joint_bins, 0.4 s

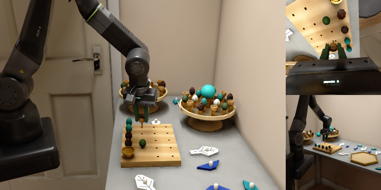R joints 15 35 100 16 42 -80, 471 -128 113, 12 17 -98, -81 59 0, 24. Torso joints 470. Base. Camera 149 -915 559, 35 85 -39, 92 -39 -1

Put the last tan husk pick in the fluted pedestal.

91 110 117 118 148 176 48 128 128 128 128
